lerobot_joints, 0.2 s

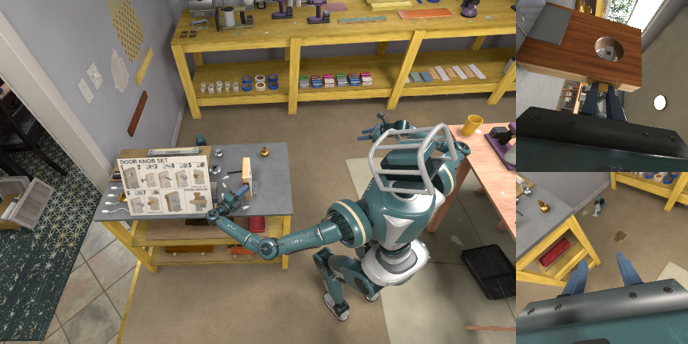R joints 34 70 -23 133 -116 64 27, 463 -238 164, 69 34 -64, 43 -90 -1, 50. L joints 33 58 -15 50 -33 97 -2, 487 441 129, 33 -94 2, -1 2 100, 15. Torso joints 321. Base. Camera -277 702 1258, 57 -25 -78, -46 -88 -6
{"right_j1.pos": 34.0, "right_j2.pos": 70.0, "right_j3.pos": -23.0, "right_j4.pos": 132.7, "right_j5.pos": -115.6, "right_j6.pos": 64.3, "right_j7.pos": 27.3, "right_grip.pos": 46, "left_j1.pos": 33.0, "left_j2.pos": 58.1, "left_j3.pos": -15.5, "left_j4.pos": 49.6, "left_j5.pos": -33.0, "left_j6.pos": 97.2, "left_j7.pos": -1.7, "left_grip.pos": 14, "t1.pos": 321.4, "forward.pos": 0.0, "left.pos": 0.0, "turn_left.pos": 0.0}

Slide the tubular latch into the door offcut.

{"right_j1.pos": 34.0, "right_j2.pos": 70.0, "right_j3.pos": -23.0, "right_j4.pos": 132.6, "right_j5.pos": -115.6, "right_j6.pos": 64.3, "right_j7.pos": 27.2, "right_grip.pos": 46, "left_j1.pos": 32.6, "left_j2.pos": 58.2, "left_j3.pos": -15.3, "left_j4.pos": 50.3, "left_j5.pos": -32.9, "left_j6.pos": 96.3, "left_j7.pos": -1.6, "left_grip.pos": 0, "t1.pos": 321.4, "forward.pos": 0.0, "left.pos": 0.0, "turn_left.pos": 0.0}
